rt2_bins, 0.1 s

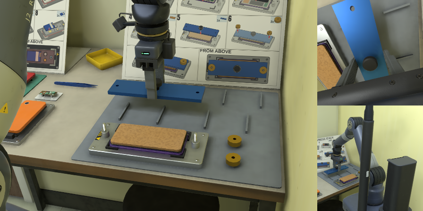R 562 38 67, 1 0 -100, 97 23 1, 58. Base. Camera -53 -324 458, 73 43 -53, 47 -88 -6

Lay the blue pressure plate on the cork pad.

0 112 121 128 128 128 128 144 128 128 128
